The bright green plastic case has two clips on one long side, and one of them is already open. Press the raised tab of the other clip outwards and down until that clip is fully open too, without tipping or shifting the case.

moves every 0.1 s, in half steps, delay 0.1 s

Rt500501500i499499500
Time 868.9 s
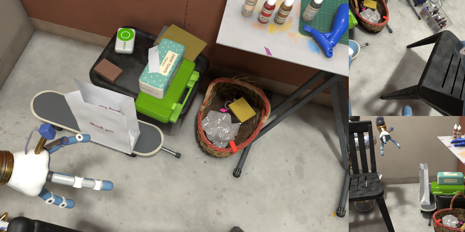C564 R465662288575566509515497401142t500418647i571541647m429541647e417540269

Rt500503500i495497501
Rt500521506i480488506
Rt500522506i480488505
Rt500519504i481489504
Rt500510501i487493501
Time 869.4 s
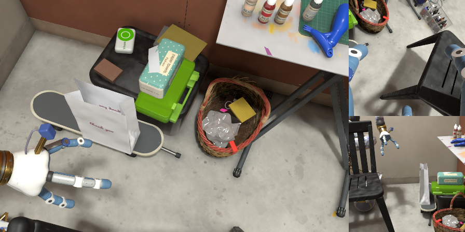C564 R465662288575566509515497401120t500438652i553530652m429541647e417540269

Rt500507500i490495500
Rt500507499i493496499
Rt500507499i494497498
Rt500508498i495497498
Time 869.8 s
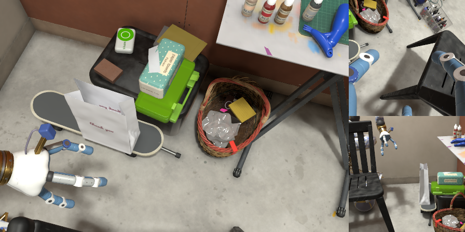C564 R465662288574566509515497401104t500449652i541524652m429541647e417540269

Rt500509497i495497497
Rt500510497i495497497
Rt500509496i495497497
Ri496498498
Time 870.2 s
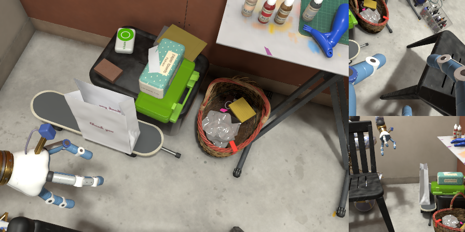C564 R465662288575566509515497401091t500460649i534520648m429541647e417540269

R507500513501500501500
R519502530504498501500
R531504551507498501500
R543504570511496503500
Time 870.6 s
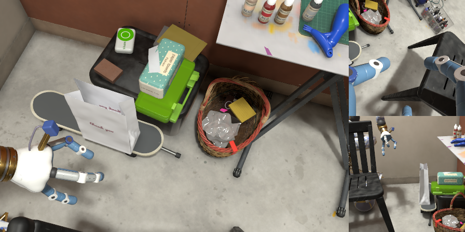C564 R468663293574566511515499401086t500464646i531518647m429541647e418542270

R549504585513496504500
R553502589514494503500
R556502592514494503500
R557502590514494503500e528530511
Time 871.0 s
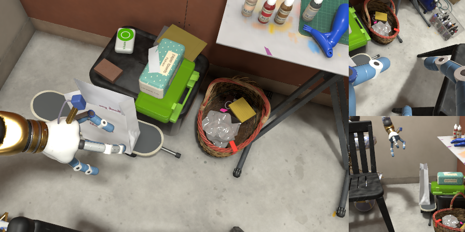C564 R479664311572567519518508402086t500464646i531518647m429541647e421547273

R559502592514494503500e530534513
R557500590514494503500e527536515
R559498592514494503500e526538517
R557498590516494504500
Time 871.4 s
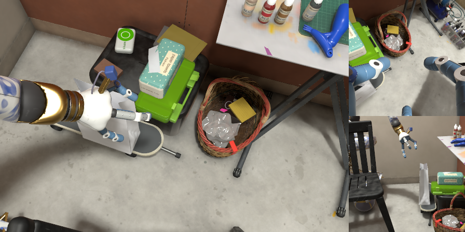C564 R491664331570566527521518404086t500464646i531518647m429541647e427554277

R560500590516494504500
R560498590514494503500
R559498589514494503500
R560496587516494501500
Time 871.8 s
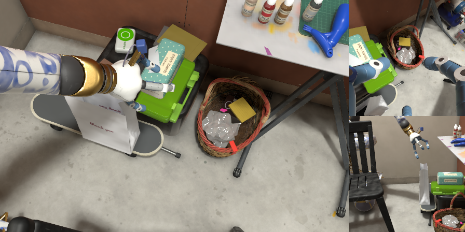C564 R504664350567565536523528407086t500464646i531518647m429541647e430565284

R557496584514496503500
R551498573511496503500e504564532
R539496561510496501500e507556521
R531496545508496500500e510546510
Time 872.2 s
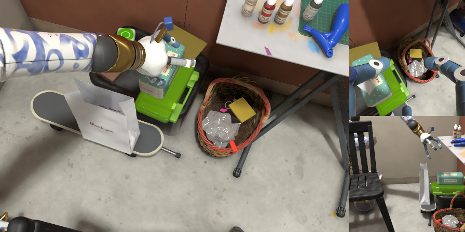C564 R515664367564563543525536410086t500464646i531518647m429541647e431578291

R519494530
R510496513
R504498504503500500500
hold
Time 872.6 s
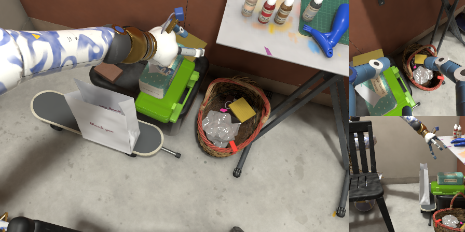C564 R519663372564562546526539412086t500464646i531518647m429541647e433582291

hold
hold
R500504500
R500512500e499512501
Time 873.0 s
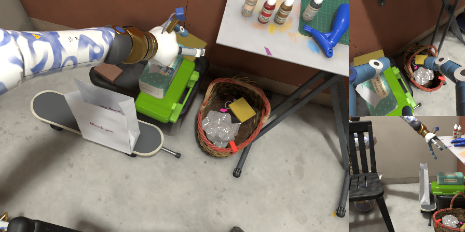C564 R519663372564562547526540412086t500464646i531518647m429541647e433582291

R500522500e499524501
R500534500e500534500
R500544500e497542503
R500550500e497546506
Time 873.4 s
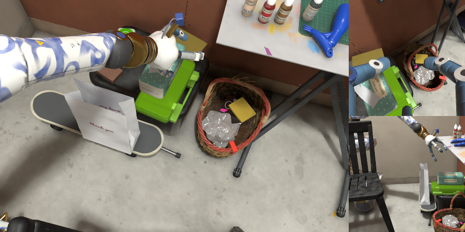C564 R519670372563562547526540412086t500464646i531518647m429541647e433589291

R500542500e497542503
R500538500e500540500
R499542499e500542500
R500542500e500542500
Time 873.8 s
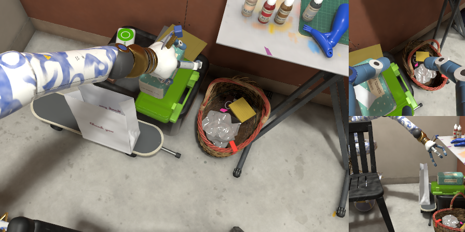C564 R519679372564562547526540412086t500464646i531518647m429541647e432599292

R500538500e500540500
R501540499e500540500
R500538500e500540500
R500542500e500542500
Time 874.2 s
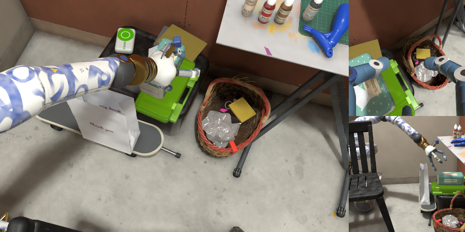C564 R519688372563562547526540412086t500464646i531518647m429541647e432608292

R500540500e500540500
R500538500e500538500
R500536500e500538500
R500538500e500538500
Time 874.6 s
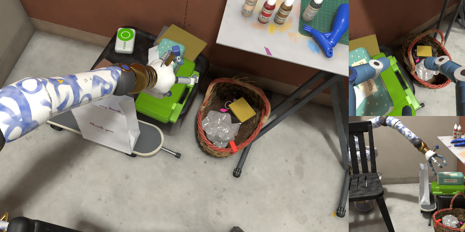C564 R519697372564562547526540412086t500464646i531518647m429541647e432616292

R500534500e500536500
R500536500e500536500
R500536500e500536500
R500528500e500532497
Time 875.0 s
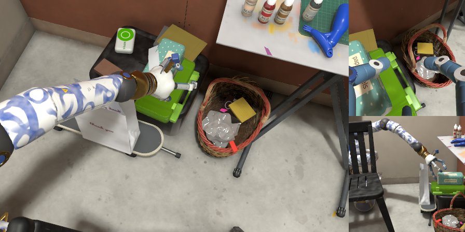C564 R519705372564562547526540412086t500464646i531518647m429541647e432624292

R500520500e501524493
Re501512496
hold
hold
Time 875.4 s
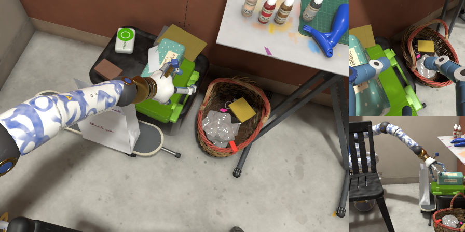C564 R519708372564561547526540412086t500464646i531518647m429541647e433627291

hold
hold
R518516504
R534530508
R535538504
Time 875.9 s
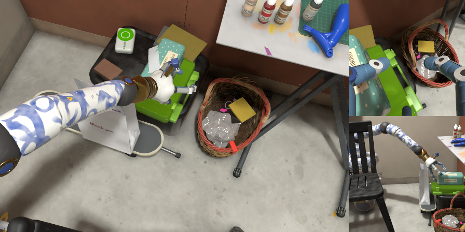C564 R521711373564562546526539412086t500464646i531518647m429541647e436633290

R523536503
R511530503
R504522501
R500512500
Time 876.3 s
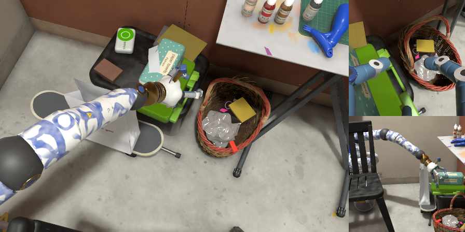C564 R525718373563562546526539412086t500464646i531518647m429541647e439641289

hold
R501506501
hold
hold
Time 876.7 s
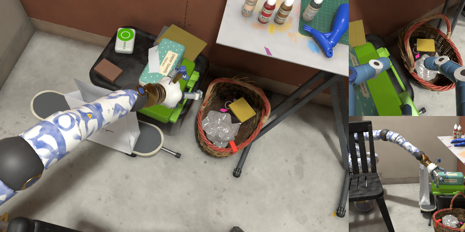C564 R525718373563562547526539412084t500464646i531518647m432540648e439641289

R504508501
R506512500
R508512500
R513510498
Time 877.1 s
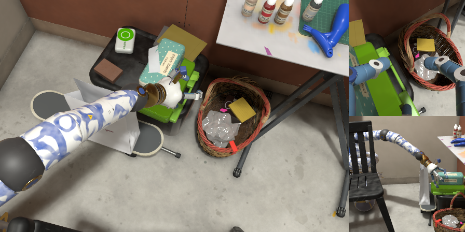C564 R525718373563562546526539412083t500464646i531518647m433538648e439642289

R516510498
R518508496
R518504496e510518490
R518496496e517518486
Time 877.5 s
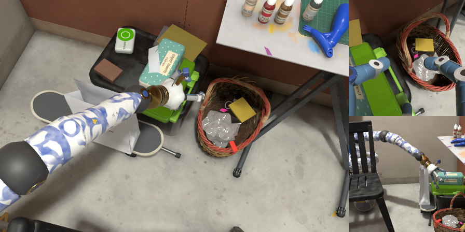C564 R528719372563562546526539412083t500464646i531518647m434539648e441645287

R508490497e511502489
R494484506
R483488509
R480500509
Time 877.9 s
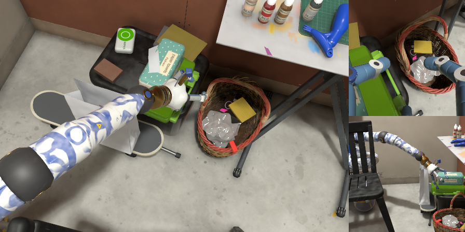C564 R528717372563562547526540412086t500464646i531518647m429541647e442643286

R490504504
R506508497
R513510493
R516514493
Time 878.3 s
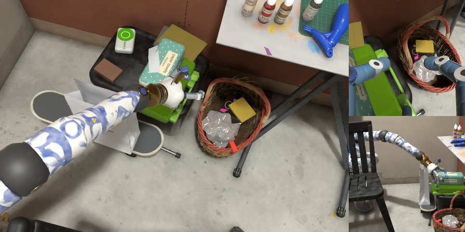C564 R527718372563562547526540412086t500464646i531518647m430541647e442644286

R513512496
R510512496
hold
hold
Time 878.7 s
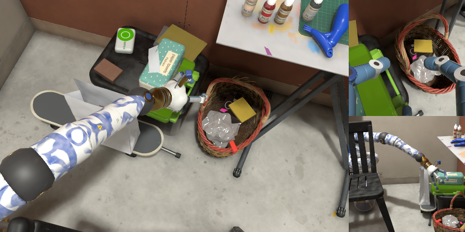C564 R529721371563562547526540412086t500464646i531518647m430540647e443647285

hold
R499486501t500483500i515508500m529484498
R496468501t500477500i520511500m528484496
R490440499t500475500i522513500m512493498
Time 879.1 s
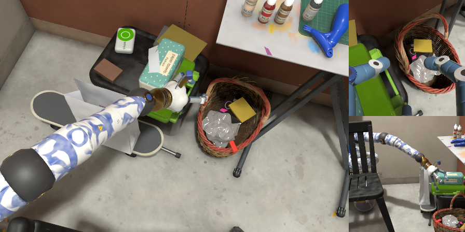C564 R529719371563562547526540412085t500456647i537522647m445532648e442644285

R486416494t500479500i519511499m489506499
R482404487t500484500i517510499m480511501
R479408482t500482500i516509500m480511501
R480426480t500489501i512507500m486508500
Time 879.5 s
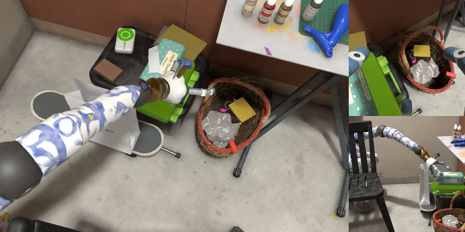C564 R526701370564561547527540412126t500429647i562536647m439535647e440625282

R484448485t500493500
R490474490t500496499
Rt500498499
hold
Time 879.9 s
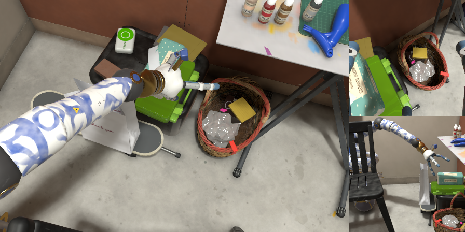C564 R523692367564561547526540412142t500418647i571541647m428541646e439618280

hold
hold
hold
hold
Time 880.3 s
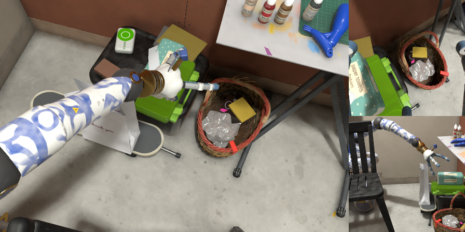C564 R523692367564562547526540412142t500417646i571541647m428541647e439618280

hold
hold
hold
hold
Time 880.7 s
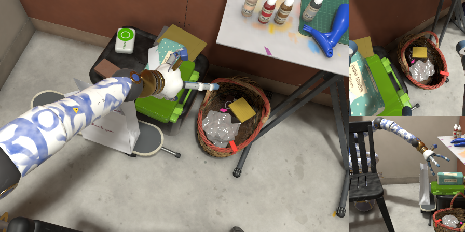C564 R523692367563562547526540412142t500417646i571541647m428541647e439618280

hold
hold
hold
hold
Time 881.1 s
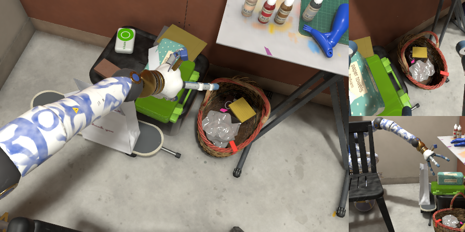C564 R523692367563562547526540412142t500417646i571541647m428541647e439618280

done
